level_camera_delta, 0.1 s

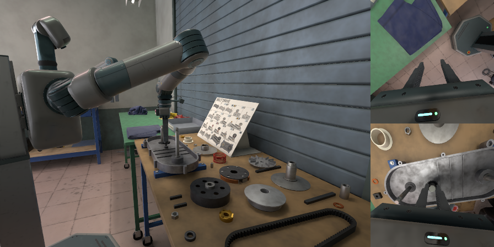R -103 285 949, 0 100 0, 4 0 -100, 23. L -509 123 1367, 0 100 0, -17 0 -99, 56. Base. Camera 1188, 0 21 98, 100 1 0

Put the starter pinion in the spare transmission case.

R501502500500500500477 L500500500 B500500500
